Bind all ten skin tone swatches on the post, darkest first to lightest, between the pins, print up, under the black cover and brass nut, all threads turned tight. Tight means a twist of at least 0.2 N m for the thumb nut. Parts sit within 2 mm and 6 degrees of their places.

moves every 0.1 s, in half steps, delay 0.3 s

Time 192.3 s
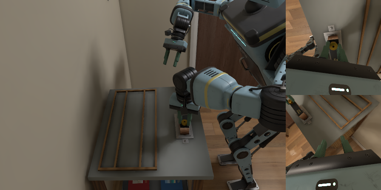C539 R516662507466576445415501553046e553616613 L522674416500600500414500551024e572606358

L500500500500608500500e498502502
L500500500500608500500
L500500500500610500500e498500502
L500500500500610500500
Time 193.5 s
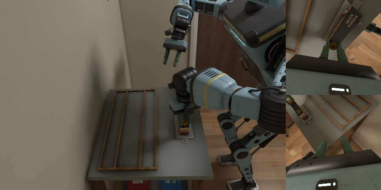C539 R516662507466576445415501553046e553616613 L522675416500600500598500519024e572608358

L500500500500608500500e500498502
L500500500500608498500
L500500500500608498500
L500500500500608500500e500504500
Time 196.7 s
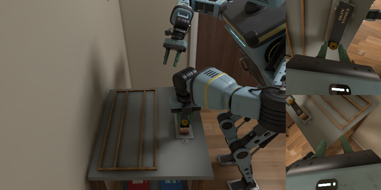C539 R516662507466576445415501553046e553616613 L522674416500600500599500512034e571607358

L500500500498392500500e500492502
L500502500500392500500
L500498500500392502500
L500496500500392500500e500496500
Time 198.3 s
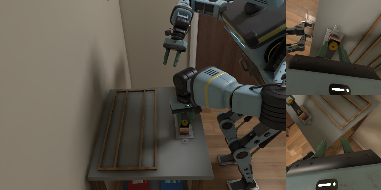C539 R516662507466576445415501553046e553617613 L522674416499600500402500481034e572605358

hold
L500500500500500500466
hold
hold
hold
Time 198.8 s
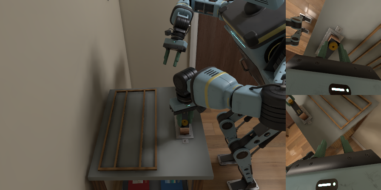C539 R516662507466576445415501553046e553617613 L522675416499600500404500471034e572605358

L500500500500526500500
L500500500500568500500e500496500
L500500500500598500500
L500500500500606500500
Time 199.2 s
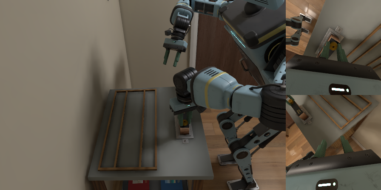C539 R516662507466576445415501553046e553617613 L522675416499600500404500471024e572605358

L500500500500608500500
L500500500500608500500e500502500
L502500500500608500500
L502500500500608500500
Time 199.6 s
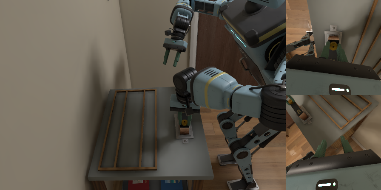C539 R516662507466576445415501553046e553616613 L522675416500600501405499532023e572606358

L500500500500610500500e498498502
L500500500500610500500
L500500500500608500500
L500500500500608500500
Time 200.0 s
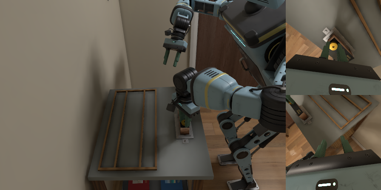C539 R516662507466576445415501553046e553616613 L522675416500600501449499586023e572607358

L500500500500608500500e498500502
L500500500500610500500
L500500500500610500500
L500500500500608500500e498502502
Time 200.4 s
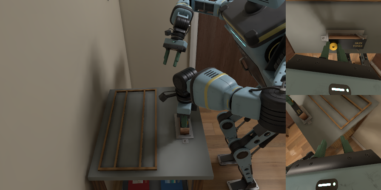C539 R516662507466576445415501553046e553616613 L522675416500600500536500593023e572607358

L500500500500608500500
L500500500500608500500e500500500
L500500500500608500500
L500500500500608500500
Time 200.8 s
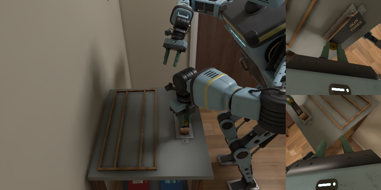C539 R516662507466576445415501553046e553616613 L522675416500600500593500538023e572608358

L500500500500608500500e500496502
L500500500500608500500
L500500500500610500500
L500500500500610500500
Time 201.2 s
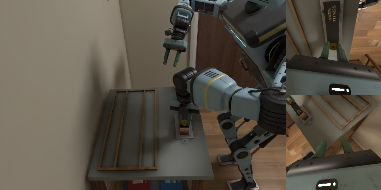C539 R516662507466576445415501553046e553616613 L522675416500600500591500459023e572608358

L500500500500610500500e500500500
L500500500500608500500
L500500500500608500500
L500500500500608500500e500500502
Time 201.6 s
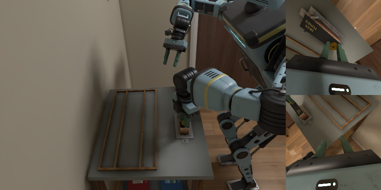C539 R516662507466576445415501553046e553616613 L522675416500600500534500406023e572609358

L500500500500584500500
L500500500500542500500
hold
hold
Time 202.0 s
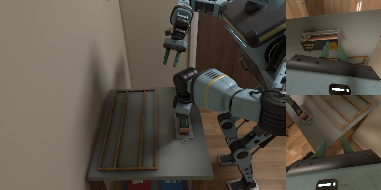C539 R516662507466576445415501553046e553616613 L522675416499600500455500411023e572609358

L500500500500500500511
hold
hold
hold
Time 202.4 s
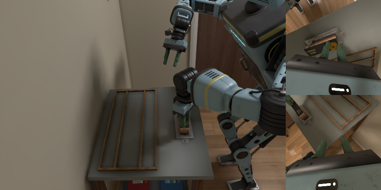C539 R516662507466576445415501553046e553616613 L522675416499600500439500421023e572609358

L500500500500492500500
L500500500500454500500
L500500500500414500500
L500500500500396500500e500496502
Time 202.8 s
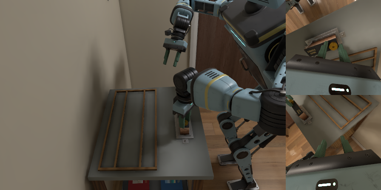C539 R516662507466576445415501553046e553616613 L522675416499600500439500421034e572609358

L500500500500392500500
L500500500500392500500
L500500500500392500500e498498502
L500500500500392500500
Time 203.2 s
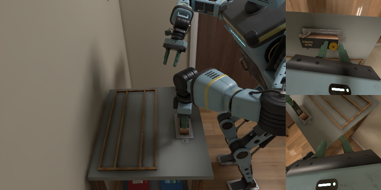C539 R516662507466576445415501553046e553616613 L522675416499600500487500401034e572609358

L500500500500390500500e500494502
L500502500500390500500
L500498500500392500500
L500498500500392500500e500496500
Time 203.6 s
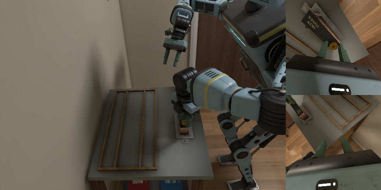C539 R516662507466576445415501553046e553616613 L522675416500600500563500422034e572608358

L500500500500390500500
L500502500500392500500
L502502500500392500500e500498502
L500500500498392500500
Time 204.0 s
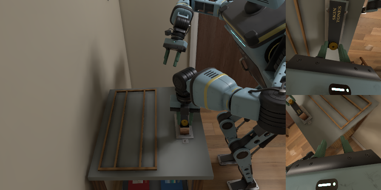C539 R516662507466576445415501553046e553616613 L522675416500600500600500492034e571608358

L500500500500392500500
L500500500500392500500e502494500
L500500500500392500500
L500498502498392500500
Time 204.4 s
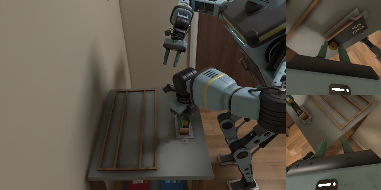C539 R516662507466576445415501553046e553616613 L523675416501600500575500566034e571607358

L500500500498392500500e500498500
L500500500500392502500
L500500500500392502500e502494500
L500500500500390500500
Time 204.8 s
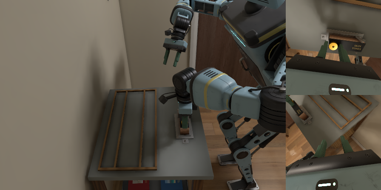C539 R516662507466576445415501553046e553616613 L523675416501600500514499599034e571607358

L500500500500392500500
L500500500500392500500e500498500
L500500500500392500500
L500500500500390500500e500490502
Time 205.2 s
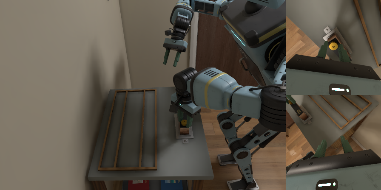C539 R516662507466576445415501553046e553616613 L523675416500600500430500572034e572606358

L500502500500398498500
L500498500500438500500
L500498500500478500500
L500500500500496500500
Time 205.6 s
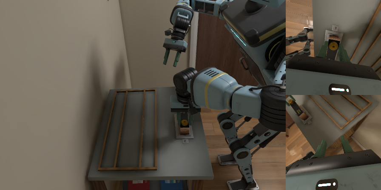C539 R516662507466576445415501553046e553616613 L523675416500600500400500499034e572605358

hold
hold
L500500500500500500466
hold
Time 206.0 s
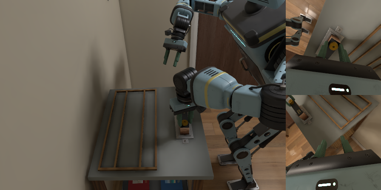C539 R516662507466576445415501553046e553616613 L522675416500600500404500471034e572605359

hold
hold
L500500500500526500500
L500500500500568500500
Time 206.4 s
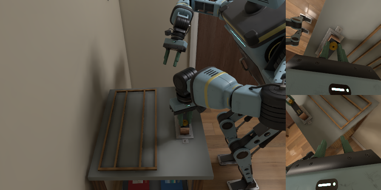C539 R516662507466576445415501553046e553616613 L522675416500600500404500471025e572605359

L500500500500596500500
L500500500500606500500e500500500
L500500500500610500500
L500500500500610500500
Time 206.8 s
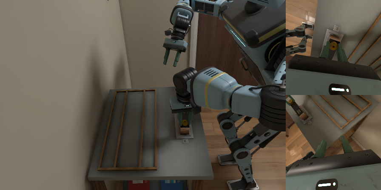C539 R516662507466576445415501553046e553616613 L522675416500600500400500503024e572606358

L500500500500608500500e500500500
L500502500500608500500
L500502500500608500500
L500502500500608498500e500504498
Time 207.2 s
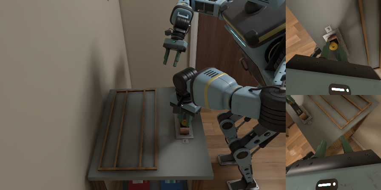C539 R516662507466576445415501553046e553616613 L522675416500600500433500574024e572607358

L500502500500610498500
Re500498502 L500502500500608500500e500498500
L500502500500608500500
L500502500500610500500
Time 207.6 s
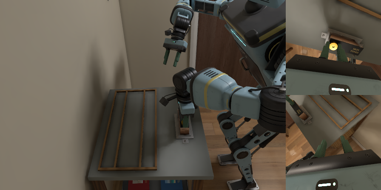C539 R516662507466576445415501553046e553616613 L522675416501600500507500600024e571607358

L500502500502608500500e500502500
Re500508500 L500502500502608500500
L500502500500608500500e500502500
L500502500500608498500
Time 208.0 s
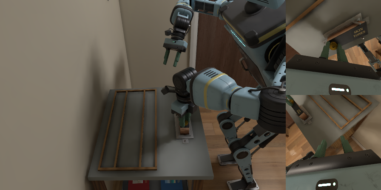C539 R516662507466576445415501553046e553616613 L522675416500600499577500563024e571608358

L500502500500608498500e500498500
L500502500500610500500
L502502500500610500500
L500502500500608498500e500498500
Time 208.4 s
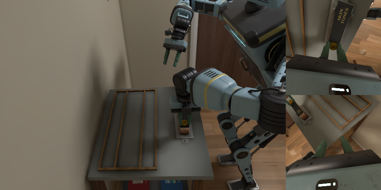C539 R516662507466576445415501553046e553617613 L522675416500600499599500489023e571608358

L500502500500608498500
L500502500500608500500
L502502500500608500500
L500502500500608498500e498502502
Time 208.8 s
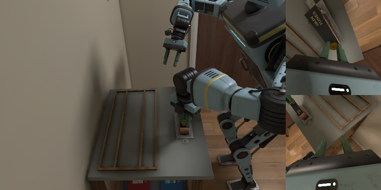C539 R516662507466576445415501553046e553616613 L522675416500600500560500420023e572608358

L500502500498608498500
L502502500500608500500e500500502
L500502500500586500500
L500502500500542500500
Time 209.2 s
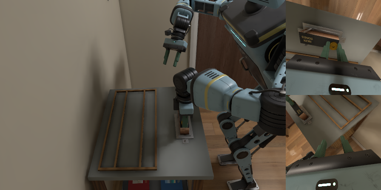C539 R516662507466576445415501553046e553616613 L522675416500600500484500401023e572609358

L500502500500510500500
hold
L500502500500500500500
hold
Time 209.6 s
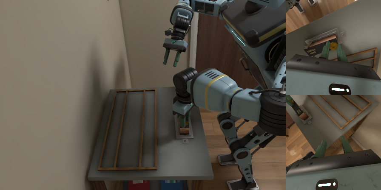C539 R516662507466576445415501553046e553616613 L522675416499600500440500420023e572609358

hold
L500502500500498500511
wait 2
L500500500500500500500
L500498500500478500500
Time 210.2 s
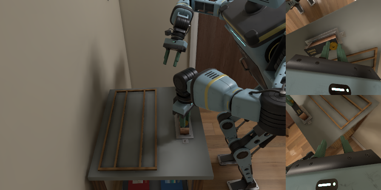C539 R516662507466576445415501553046e553616613 L522675416499600500439500421026e572609358

L500498500500436500500
Re500502500 L500500500500406500500e500494502
L500500500500396500500
L500498500500396500500
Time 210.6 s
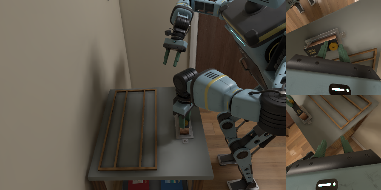C539 R516662507466576445415501553046e553616613 L522675416500600500444500417034e572609358

L500500498500396500500e502496500
L500500498500394500500
L500498500500396500500
L500498500500396500500
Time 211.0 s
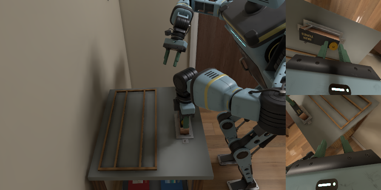C539 R516662507466576445415501553046e553617613 L522675416500600500514500401034e572609358

L500500500500396500500e498496502
L500502500500396500500
L500502500500396500500
L500502500500396500500e500496502
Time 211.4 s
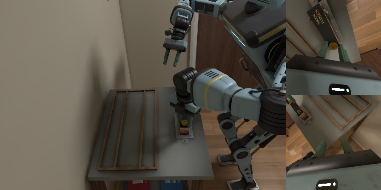C539 R516662507466576445415501553046e553617613 L522675416500600500580500440034e572609358

L500498500500396500500
L500498500500396500500
L500500500500396500500e502494500
L500500500500396500500
